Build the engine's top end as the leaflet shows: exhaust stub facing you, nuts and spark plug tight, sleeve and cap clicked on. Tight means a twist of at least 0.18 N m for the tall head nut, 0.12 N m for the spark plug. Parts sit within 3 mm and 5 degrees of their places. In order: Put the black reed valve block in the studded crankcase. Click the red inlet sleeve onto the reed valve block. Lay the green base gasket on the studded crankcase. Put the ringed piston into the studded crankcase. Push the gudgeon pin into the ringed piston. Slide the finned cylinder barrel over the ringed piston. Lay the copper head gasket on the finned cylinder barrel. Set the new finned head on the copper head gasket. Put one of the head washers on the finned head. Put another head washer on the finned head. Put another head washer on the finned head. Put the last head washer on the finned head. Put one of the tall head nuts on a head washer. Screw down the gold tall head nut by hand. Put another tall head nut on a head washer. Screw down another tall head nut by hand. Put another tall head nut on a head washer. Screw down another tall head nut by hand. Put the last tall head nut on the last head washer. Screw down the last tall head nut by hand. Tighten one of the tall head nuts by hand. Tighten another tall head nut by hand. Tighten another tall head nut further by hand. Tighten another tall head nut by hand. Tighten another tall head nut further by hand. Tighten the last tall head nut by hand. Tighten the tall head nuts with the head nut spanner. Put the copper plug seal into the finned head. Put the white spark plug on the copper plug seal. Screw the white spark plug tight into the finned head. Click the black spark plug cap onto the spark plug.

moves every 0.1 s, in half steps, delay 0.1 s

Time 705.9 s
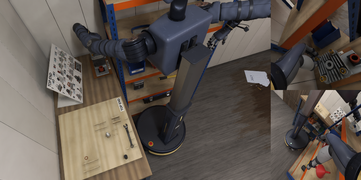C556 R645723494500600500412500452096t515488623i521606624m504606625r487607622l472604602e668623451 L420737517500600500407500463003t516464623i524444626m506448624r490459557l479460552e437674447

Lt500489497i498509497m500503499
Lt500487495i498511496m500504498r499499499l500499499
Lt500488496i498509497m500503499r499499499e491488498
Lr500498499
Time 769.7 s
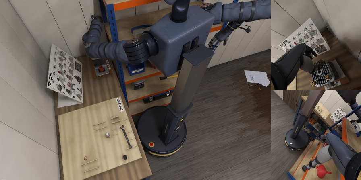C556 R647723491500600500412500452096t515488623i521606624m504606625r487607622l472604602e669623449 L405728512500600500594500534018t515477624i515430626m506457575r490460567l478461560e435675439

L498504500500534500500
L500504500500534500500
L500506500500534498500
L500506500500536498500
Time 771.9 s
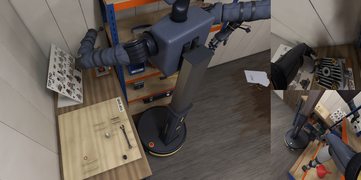C556 R647723491500600500412500452096t515488623i521606624m504606625r487607622l472604602e669623449 L404736512500600500578500438018t515477624i515430626m506457575r490460567l478461560e425673417

Lt500495500i500506500
hold
Lt500495500i500506500
Lt500496500i501507500
Lt500496500i501506500
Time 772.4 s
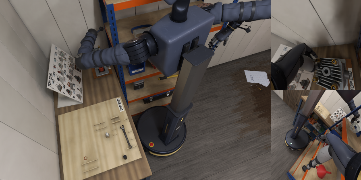C556 R647723491500600500412500452096t515488623i521606624m504606625r487607622l472604602e669623449 L404736512500600500578500438010t515472624i515437626m506457574r490460567l478461560e425673417

Lt500496500i501507500
Lt499496500i500506500
Lt499495500i500505500
Lt500496499i501506498m500500499r500500499
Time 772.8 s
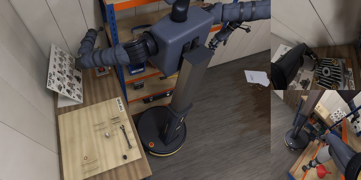C556 R647723491500600500412500452096t515488623i521606624m504606625r487607622l472604602e669623449 L404736512500600500578500438003t515468625i516443627m506457574r490460567l478461560e425673417

Lt501490497i502512495m500500497r500500497l501500498
Lt502484494i503518492
Lt502483494i503518492m500500497r500500497l501500497
Lt502482494i504519493m500500497r500500497
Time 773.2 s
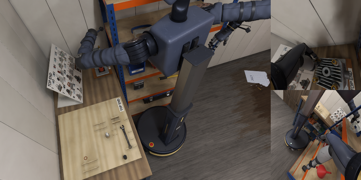C556 R647723491500600500412500452096t515488623i521606624m504606625r487607622l472604602e669623449 L404736512500600500578500438001t515467624i516444626m506457572r490460564l479461558e425673417

Lm500500497r500500497l501500497
Lm500500497r500500497
Lt506483494i493516492m500500497r500500497l500500498
Lt510484494i492515492m500500497r500500497l500500498
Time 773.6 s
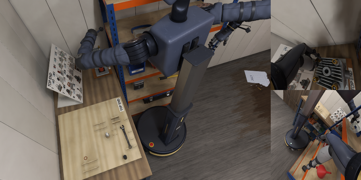C556 R647723491500600500412500452096t515488623i521606624m504606625r487607622l472604602e669623449 L404736512500600500578500438000t510464623i528450625m506457568r491460560l480461555e425673416

Lt512484495i492515492m500500497l500500498
Lt514485495m500500497r499499498l500499498
Lt514483494i499517492m500499498
hold
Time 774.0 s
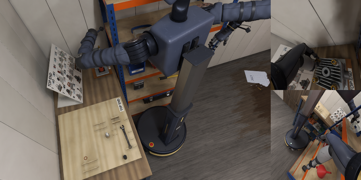C556 R647723492500600500412500452096t515488623i521606624m504606625r487607622l472604602e669623448 L404736512499600500578500438001t513467624i519445626m506456564r490459557l479460552e425673417

Li502517493m500499499r500499499l500499499
Lt502482494
Lr500498499l500499499
Lt494486495i503517493
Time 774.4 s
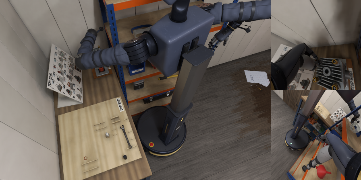C556 R647723491500600500412500452096t515488623i521606624m504606625r487607622l472604602e669623449 L404736512499600500578500438000t522463623i516447625m506455563r490458556l479459551e425673416

Li503517493
hold
Lt498485495
hold
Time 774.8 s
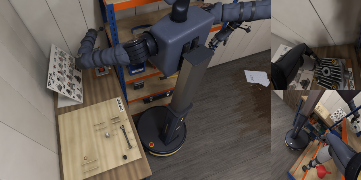C556 R647723491500600500412500452096t515488623i521606624m504606625r487607622l472604602e669623449 L404736512499600500578500438000t519465624i516445626m506455563r490457556l478458551e425673417

Lt500491497i502509497m500500501r500500501l500500501
Lt501503500i500496500m500500502r500501502l500501502
Lt500503500m500500503r500501502
Lr500501502l501501502
Lm500500502r500500502
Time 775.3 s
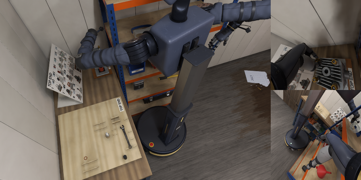C556 R647723491500600500412500452096t515488623i521606624m504606625r487607622l472604602e669623449 L404736512500600500578500438005t520468624i516441626m506455565r490458558l478459553e425673417

Lm500501502r500500502
L500500500t500499499i499501499l500500501
Lt500493498i501507498r500500501l500500501
Lt499484496i502516496m500500501r500500501l500500501
Lt499480494i503521493
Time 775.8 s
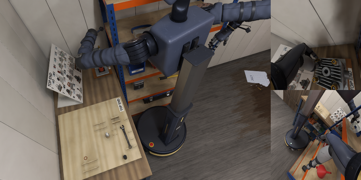C556 R647723491500600500412500452096t515488623i521606624m504606625r487607622l472604602e669623449 L404736512500600500578500438002t520467624i516443625m506456568r490458560l479460555e425673417

Lt496481494i504521492r500500501
Lm500500501
Lt497480493i504521491l500500501
Lt498479493
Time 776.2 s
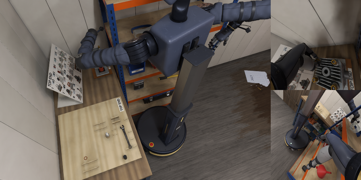C556 R647723491500600500412500452096t515488623i521606624m504606625r487607622l472604602e669623449 L405736512499600500578500438001t517466624i516444626m506456569r490458561l478460555e425673417

hold
Lt500478492
hold
Lt501477493i502521492
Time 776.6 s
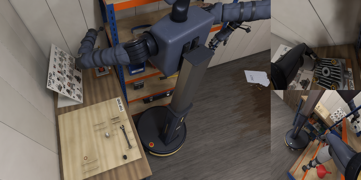C556 R647723491500600500412500452096t515488623i521606624m504606625r487607622l472604602e669623449 L405736512499600500578500438001t517466624i517444626m506456569r490458561l478460556e425673417

Lt502477493
Lt494497499i503502499
Lt494501499i501492501r500500501
Lt495504500
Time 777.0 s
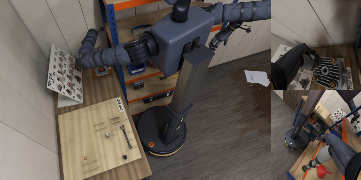C556 R648723491500600500412500452096t515488623i521606624m504606625r487607622l472604602e669623448 L406736512500600500578500438000t512463624i524453624m506456569r490458561l478460556e425673417

L490500500t499504500i500493501
Lt505504500i495495501m500500501
Lt509502500i491496501
Lt510501499i492498500
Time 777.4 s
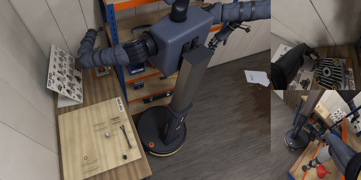C556 R647723491500600500412500452096t515488623i521606624m504606625r487607622l472604602e669623449 L404736512500600500578500438005t512469624i522442626m506456570r490458562l478460556e425673417

Lt506496499i496504499
Lt502487497i500513497
Lt500480495i503521494
L500500500t495480494i503521492
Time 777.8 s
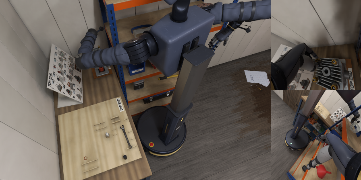C556 R647723491500600500412500452096t515488623i521606624m504606625r487607622l472604602e669623449 L404736512499600500578500438002t519467624i516443626m506456570r490458562l478460556e425673417

Lt496480494
hold
Lt499485494i501515493
Lt500484494i501516493
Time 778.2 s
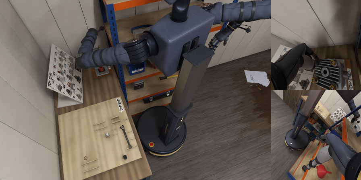C556 R648723492500600500412500453096t515488623i521606624m504606625r487607622l472604602e669623448 L406736513500600500578500437000t516461623i519450624m506456570r490458562l478460556e425673417

Lt501484494i499512494
hold
Lt503484494
Li499507497
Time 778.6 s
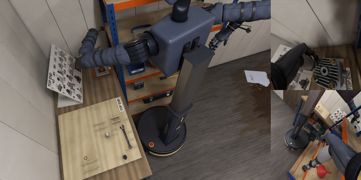C556 R648723491500600500412500453096t515488623i521606624m504606625r487607622l472604602e669623448 L406736513500600500578500437000t513460623i520458621m506456570r490458562l478460556e425673417

Lt507488496i500503499
Lt503494498i502497501
Lt497502500i505489503
Lt495505501i506486504
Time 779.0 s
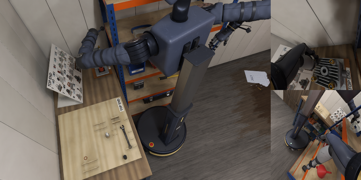C556 R648723491500600500412500452096t515488623i521606624m504606625r487607622l472604602e669623448 L406736512500600500578500437000t514461624i522457622m506456570r490458562l478460556e425673417

Lt495505500i503488503
Lt501504499i497492501
Lt507503499i492495500
Lt509502500i491497500
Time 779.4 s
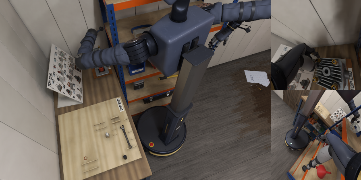C556 R647723491500600500412500452096t515488623i521606624m504606625r487607622l472604602e669623449 L404736512500600500578500438004t512469624i523442625m506456570r490458562l478460556e425673417

Lt499499500i501500500
Lt498498500i498499500m500500503r500500502l500500501
Li497498500m500500504r500502504l501501503
Lt501499500i497498500
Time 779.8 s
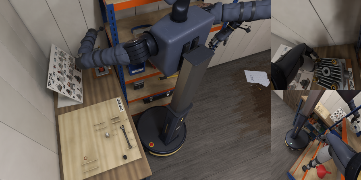C556 R647723491500600500412500452096t515488623i521606624m504606625r487607622l472604602e669623449 L405736512499600500578500438006t514469624i518440626m506456572r490458564l478460557e425673417

Li498499500r500501501l500501502
Lt501498501l500500501
hold
hold
hold
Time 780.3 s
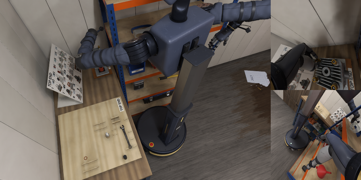C556 R647723491500600500412500452096t515488623i521606624m504606625r487607622l472604602e669623449 L405736512500600500578500438006t515469625i515438626m506456574r490460566l479461559e425673417

Lt500496499i500502500
Lt500497499i501505500
Li501506500
hold
Lt501492498i501506498
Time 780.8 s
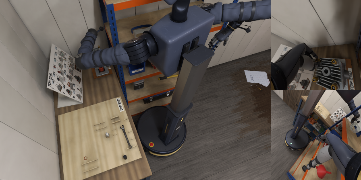C556 R647723491500600500412500452096t515488623i521606624m504606625r487607622l472604602e669623449 L405736512500600500578500438004t515468625i516441626m506456574r490460566l479461559e425673417

Lt501485495i502511495m500500497r500500498l500500498
Lt502479493i503516493r500500497l501500497
L500500500m500500497r500500497
Lt502481494m500500497r500500497l501499497
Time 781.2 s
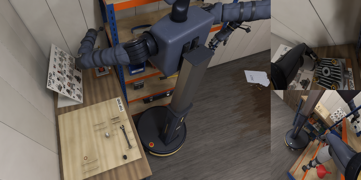C556 R647723491500600500412500452096t515488623i521606624m504606625r487607622l472604602e669623449 L405736512500600500578500438002t515466624i517443625m506456572r490460564l479461558e425673417

Lm500500497r500500497
Lm500500497r500500497l500500498
Lm500500497r500500497l500500498
hold
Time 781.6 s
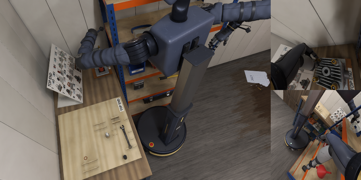C556 R647723491500600500412500452096t515488623i521606624m504606625r487607622l472604602e669623449 L405736512499600500578500438000t515463624i518446624m507456568r490460560l479460555e425673417

Lt503484494m500500497r500499498l500499498
hold
hold
Lt504484494m500499498r499499499l500499499
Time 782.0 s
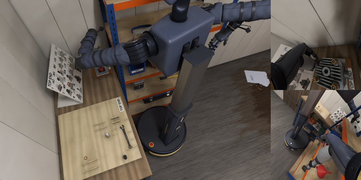C556 R647723491500600500412500452096t515488623i521606624m504606625r487607622l472604602e669623449 L405736512500600500578500438000t514463624i517445624m507456565r491459557l479459552e425673417

hold
hold
Lr500498499l500500499
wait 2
Lt502486496i501513495m500500501r500501501l500500501
Lt500501499i501499499m500500502r500501502l500500502
Lt500504500i501496500m500500503r500501503
Li500496500l501501502
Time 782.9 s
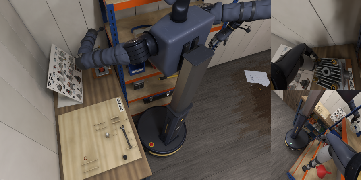C556 R647723491500600500412500452096t515488623i521606624m504606625r487607622l472604602e669623449 L405736512499600500578500438004t514467624i518442625m507455564r490458557l478458552e425673417

Lt502502500i498497500m500500502r500501502l501501502
Lt503501500
Lm500500502r500500502l500500501
Lt502495499i500505499l500500501
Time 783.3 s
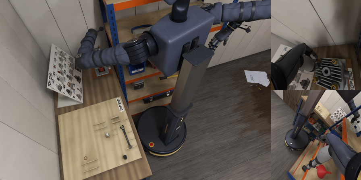C556 R647723491500600500412500452096t515488623i521606624m504606625r487607622l472604602e669623449 L404736512500600500578500438008t516470624i516439625m507455566r490459560l479460554e425673417

Lt501486497i502514497
Lt501479494i503520494m500500501
Lt496480494i503519493
Li503519493r500500501l501500501
